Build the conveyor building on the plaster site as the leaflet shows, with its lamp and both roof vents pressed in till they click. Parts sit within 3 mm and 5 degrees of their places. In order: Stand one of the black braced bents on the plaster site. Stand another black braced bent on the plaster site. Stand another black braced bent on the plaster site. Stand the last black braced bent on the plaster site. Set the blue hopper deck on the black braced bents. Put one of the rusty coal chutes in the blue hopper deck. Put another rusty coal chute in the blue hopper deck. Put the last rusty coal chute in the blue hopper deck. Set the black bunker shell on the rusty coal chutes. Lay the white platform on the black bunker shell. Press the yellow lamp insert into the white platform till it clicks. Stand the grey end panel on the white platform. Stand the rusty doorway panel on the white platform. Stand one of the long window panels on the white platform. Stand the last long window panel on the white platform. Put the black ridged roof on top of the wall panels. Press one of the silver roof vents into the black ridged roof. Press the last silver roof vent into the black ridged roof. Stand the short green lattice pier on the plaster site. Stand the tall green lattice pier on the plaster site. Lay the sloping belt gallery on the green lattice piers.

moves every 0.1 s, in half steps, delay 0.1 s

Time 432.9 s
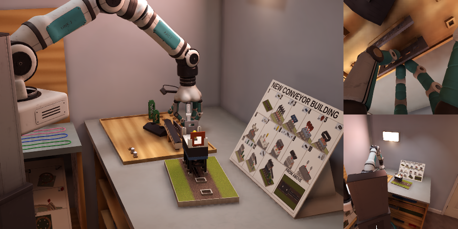C518 R516649706501600500596499530014t500485647i613463629m508512646r491512647l387463629e450527655

Rt500505500r503495500
Rt500505500m497496500r504495499
Rt500505500m496496500r505494502
Rt500505500m496496500r505494501
Rt500500499m495494501r502498498
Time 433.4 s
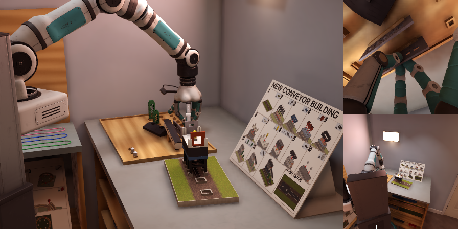C518 R516649706501600500596499530004t500491647i613463629m507508648r494508651l387463629e450527655

Rt500504497i498501501m496497497r505494494l502501502
R498496498i496502503l505502504
R498486498i494502505r505495496l506502505
R498478498l506502505
R498472498t500504498
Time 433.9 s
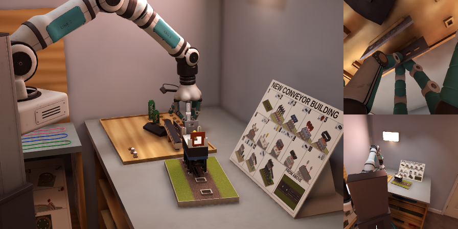C518 R516647706501600500596499530002t500491647i608465633m507507648r494506649l392465633e449526655

R500476500i496501503l504501503
R500486500i495502504l504501503
hold
hold
R498476488
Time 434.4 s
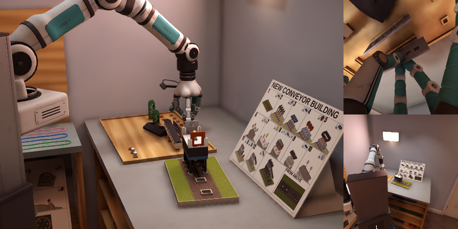C518 R516644706501600500596499530002t500491647i603467637m507507648r494506649l397466637e448524654

R498450476
R499432454500502500500
R496430432
R496428410500504500500
R496428395498504500500
